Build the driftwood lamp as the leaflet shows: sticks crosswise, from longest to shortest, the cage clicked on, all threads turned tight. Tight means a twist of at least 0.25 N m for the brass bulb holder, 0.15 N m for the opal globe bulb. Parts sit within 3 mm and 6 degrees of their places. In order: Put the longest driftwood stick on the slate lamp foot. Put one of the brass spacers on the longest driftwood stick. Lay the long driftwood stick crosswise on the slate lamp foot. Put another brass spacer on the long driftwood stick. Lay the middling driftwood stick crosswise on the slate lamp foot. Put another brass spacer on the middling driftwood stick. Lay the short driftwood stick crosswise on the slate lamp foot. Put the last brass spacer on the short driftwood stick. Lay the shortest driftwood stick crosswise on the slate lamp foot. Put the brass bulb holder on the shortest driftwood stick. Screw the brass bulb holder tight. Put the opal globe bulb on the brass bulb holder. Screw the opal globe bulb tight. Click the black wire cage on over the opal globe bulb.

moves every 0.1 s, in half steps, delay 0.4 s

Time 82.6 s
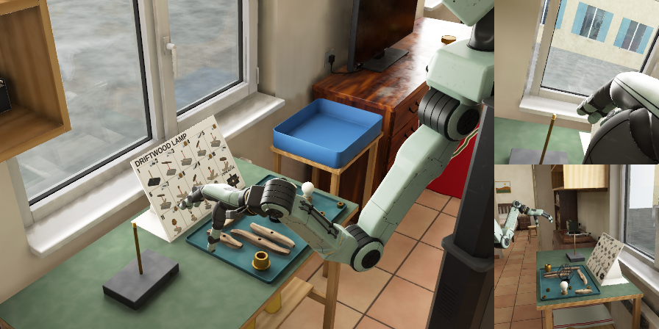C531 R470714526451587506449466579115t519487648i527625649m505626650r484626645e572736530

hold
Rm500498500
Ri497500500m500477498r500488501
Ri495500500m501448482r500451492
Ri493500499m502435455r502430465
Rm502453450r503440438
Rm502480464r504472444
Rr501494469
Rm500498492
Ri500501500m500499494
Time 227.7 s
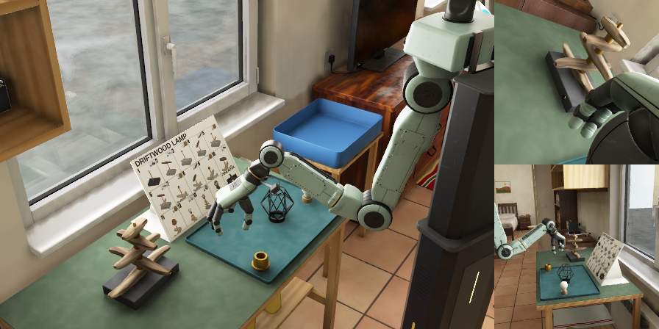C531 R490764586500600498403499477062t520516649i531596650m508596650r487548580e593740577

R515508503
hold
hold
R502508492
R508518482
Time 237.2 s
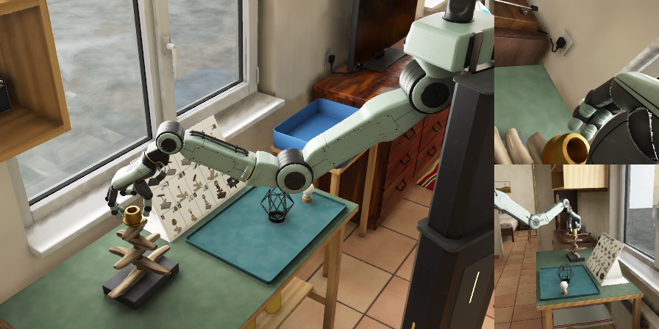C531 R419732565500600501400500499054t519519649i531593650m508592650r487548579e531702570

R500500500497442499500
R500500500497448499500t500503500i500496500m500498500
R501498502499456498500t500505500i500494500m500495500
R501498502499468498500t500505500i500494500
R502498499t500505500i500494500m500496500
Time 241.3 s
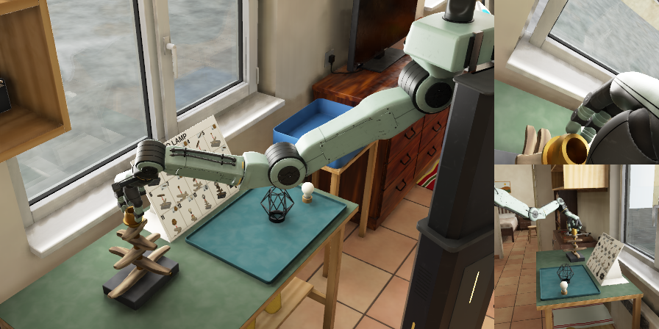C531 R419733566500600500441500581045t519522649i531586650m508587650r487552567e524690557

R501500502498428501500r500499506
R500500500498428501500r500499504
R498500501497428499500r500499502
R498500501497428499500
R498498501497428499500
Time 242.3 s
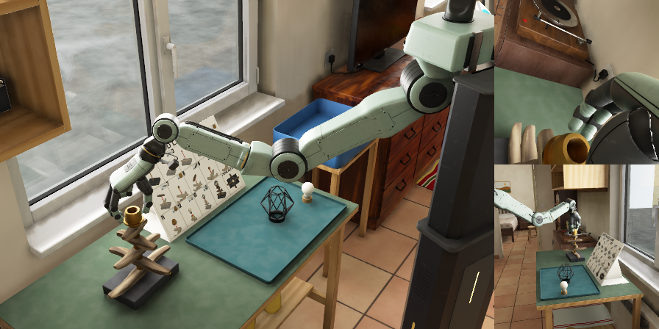C531 R419733565500600501410500455054t519519649i531593650m508592650r487548579e528698576

R503498501497474499500t500505500i500496500m500495500
Rt500504500i500496500m500495500
Rt500504500i500496500m500495500
R500500500500500500500t500499500i500496500m500499500
Ri500496500m500501500
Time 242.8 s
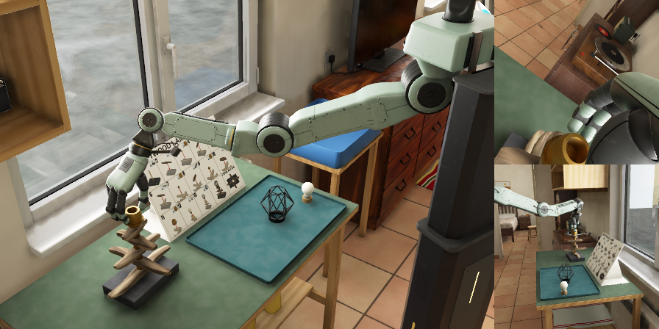C531 R419733565499600500440500420047t519523649i531590650m508588650r487548579e519681583

Rt500501499i500501500m500499499
R500500500500510500500t500507499i500499500m500496499r500500499
R501500502500524500500t501511499i499497500m500494499r500500497
R502500499500536500500t501513498i499495499m500494498r500500496
R502500499500546500500m500493498
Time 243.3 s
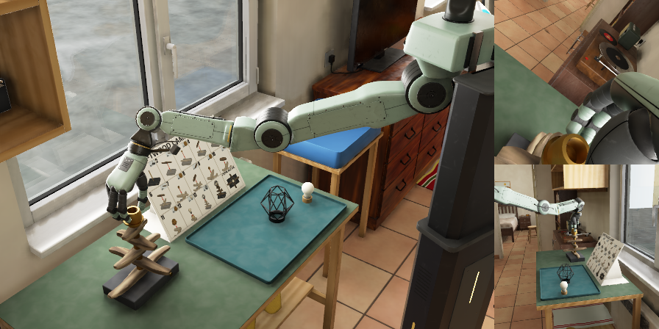C531 R419732565500600500442500418044t519523649i531585650m508586650r487548579e518678583

R500500500500552500500i500494499m500492498r500500497
R500500500502558499500r500500497
R500500500502566499500r500500497
R500500500500570500500i499495499r500501497
R500500500500570500500t502512498r500501497
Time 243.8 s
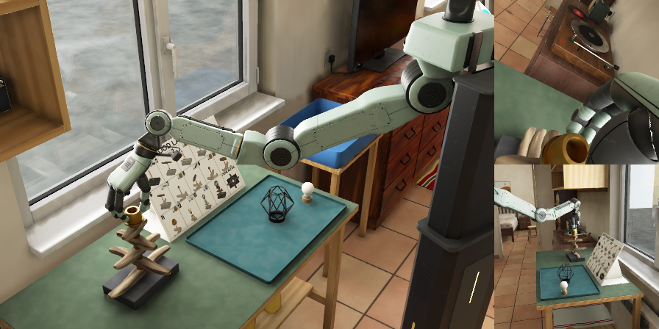C531 R419733566500600499420499440041t519526648i530585650m508586650r487548575e523690581

R502500499502570499500
R500500500502572499500r500501497
R500500500502572499500
R500500500503574498500
R499500498503574498500r500502499
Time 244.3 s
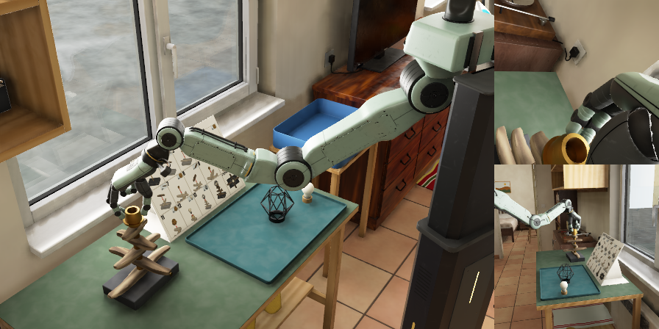C531 R419733566500600499400500500041t519525648i531585650m508585650r487549571e531702573

R499500498502570499500
R500500500502562499500
R500500500502558499500
R500500500502552499500t501506499i500498499m500497499
R500500500502542499500t500501500i500501500m500500501
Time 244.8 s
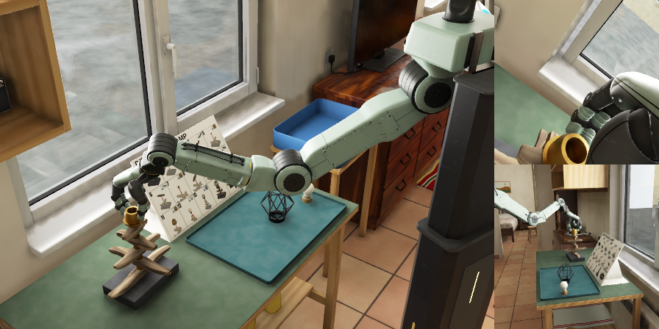C531 R419733566500600499423500564040t519525649i531585650m508585650r487551568e529698562

Rt500499500m500501500
R500500500501490497500m500501500
R500500500499466498500t501499500i500501500m500501499
R500500500500454500500t500499500i500502500m500501500
R503500501500450500500t500495500i500505500m500505500r500499501
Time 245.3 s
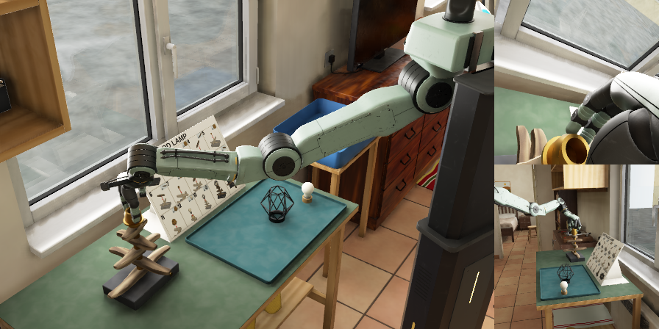C531 R419732566499600500461500592043t519524649i531585650m508585650r487552567e520682555

R501500502500446500500i500506500m500506500r500498505
R501500502498438501500t500497500r500499506
R500502500498430501500t501500500r500499506
R501500502498426501500t500501500r500499506
R500500500498428501500r500499505
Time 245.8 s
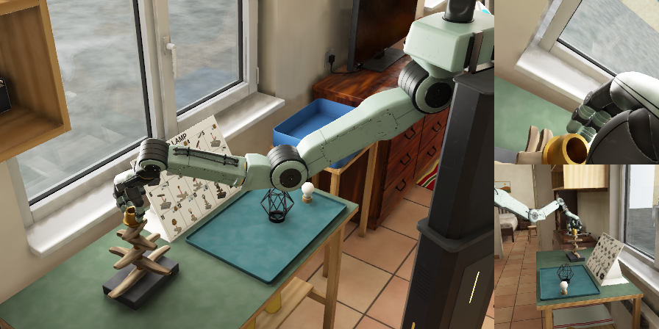C531 R419733565500600500435500576047t519522649i531588650m508588650r487552568e525692558

R500500500498428501500r500499504
R500500500497428499500
R501500502497430499500
R499500503497430499500r500500501
R498498501497430499500
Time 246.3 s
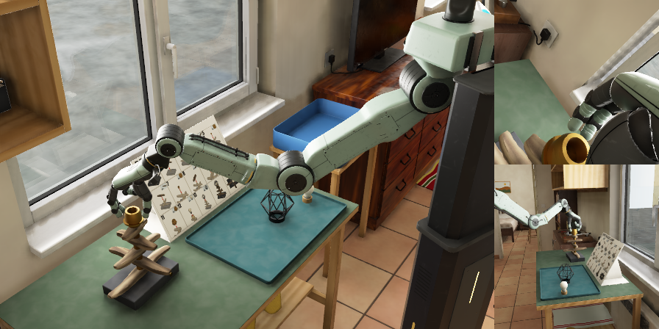C531 R419733565500600501401500513054t520519649i531592650m508592650r487549578e531702568

R500498500497436499500
R500498500497442499500
R500498500497448499500t500503500i500497500m500497500
R501498502497456499500t500505500i500495500m500495500
R503500501500468500500t500505500m500495500
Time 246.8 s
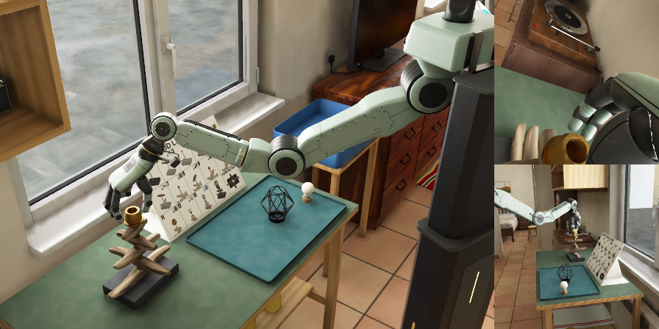C531 R419733565500600501412500453054t519519649i531592650m508592650r487549580e527696578

R502498499500486500500t500505500i500495500m500495500
Rt500504500i500495500m500495500
Rt500499500i500495500m500495500
Rt500501500i499500500m500499500
R501500502500504500500t500506499i499499500m500498499r500500499
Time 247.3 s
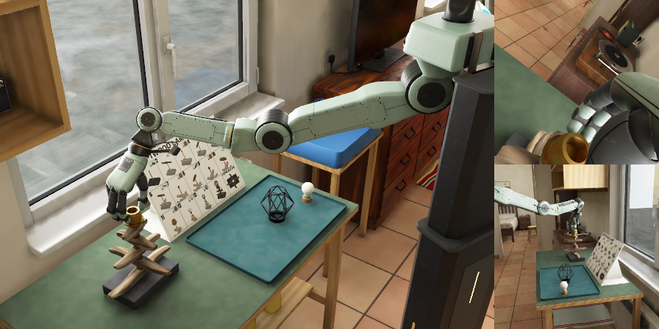C531 R419733566500600500442500418045t520524649i531588650m508588650r487549580e518679583

R501500502500518500500t501512498i499497499m500497498r500500496
R501500502500534500500t501513498i500495499m500495498
R500500500500544500500r500500496
R500500500500550500500i500494499m500493498r500500497
R500500500500556500500r500500497
R500500500500564500500r500500497
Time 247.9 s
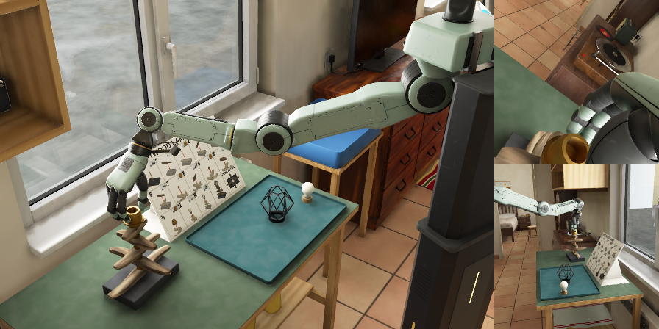C531 R419733565500600500437500422042t519525649i530585650m508586650r487549578e519681583

R500500500502568499500r500501497
R500500500502570499500
R500500500503572501500t502512498r500501497
R500500500503572501500
R500500500502572499500r500501497
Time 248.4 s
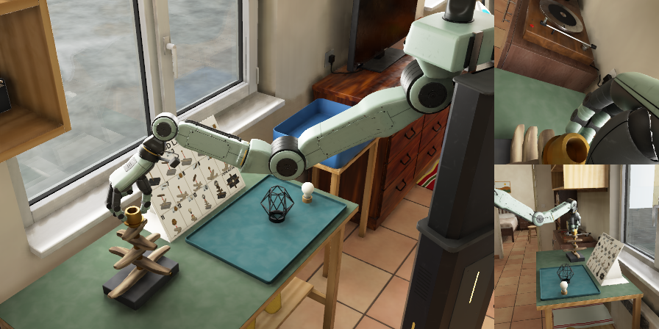C531 R419733566500600499407500463041t519526649i531585650m509586650r487549573e528698577

R500500500502572499500
R500500500502572499500
R500500500502572499500
R500500500502566499500
R500500500502560499500
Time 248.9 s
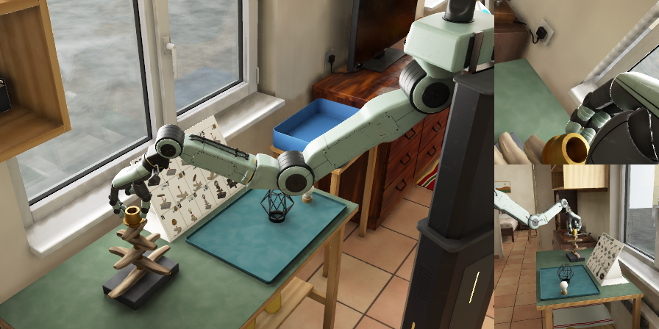C531 R419733566500600499403500523040t519526649i531585650m509585650r487550569e531702567

R500500500502554499500t501508499i499497499m500496499r500501500
R500500500502544499500t500502500i500499500m500499500r500501500
R500500500502528499500t501500500i500501500m500501500r500499500
R500500500501500497500t501500500i500501500r500499500
R500500500499474498500t501500500i500502500m500501500
